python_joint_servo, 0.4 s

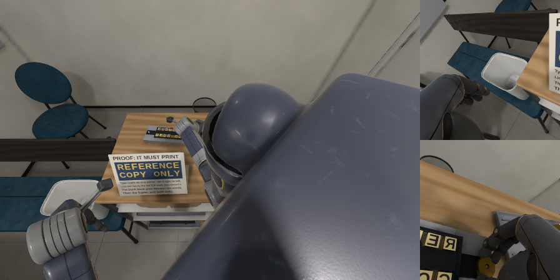R joints 39 14 -4 72 -33 -64 64, 389 -536 38, 1 -4 -100, 1 -100 4, 18, tips 14 29 124, 25 61 125, 5 64 125, -10 43 56, -22 42 51. L joints -34 17 -6 108 -21 -95 33, 429 4 230, 0 0 -100, -100 0 0, 96, tips 15 12 123, 21 -106 124, 4 -106 125, -13 -107 122, -28 -104 102. Torso joints 720. Base. Head -62 54. Camera 68 -65 771, 27 -52 -81, -88 -47 0
right.servo_j([0.680, 0.241, -0.078, 1.255, -0.579, -1.122, 1.118])
right.gripper.move(0.018)
right.move_thumb(0.014, 0.029, 0.124)
right.move_index(0.025, 0.061, 0.125)
right.move_middle(0.005, 0.064, 0.125)
right.move_ring(-0.010, 0.043, 0.056)
right.move_little(-0.022, 0.042, 0.051)
left.servo_j([-0.590, 0.298, -0.111, 1.893, -0.370, -1.665, 0.569])
left.gripper.move(0.096)
left.move_thumb(0.015, 0.012, 0.123)
left.move_index(0.021, -0.106, 0.124)
left.move_middle(0.004, -0.106, 0.125)
left.move_ring(-0.013, -0.107, 0.122)
left.move_little(-0.028, -0.104, 0.102)
torso.move(0.720)
base.move(0.000, 0.000, 0.000)
head.move(-1.083, 0.943)

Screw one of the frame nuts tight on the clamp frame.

right.servo_j([0.681, 0.245, -0.077, 1.252, -0.580, -1.130, 1.120])
right.gripper.move(0.030)
right.move_thumb(0.013, 0.023, 0.124)
right.move_index(0.026, 0.069, 0.125)
right.move_middle(0.005, 0.070, 0.125)
right.move_ring(-0.010, 0.043, 0.057)
right.move_little(-0.022, 0.042, 0.052)
base.move(0.000, 0.000, -0.001)
head.move(-1.081, 0.942)
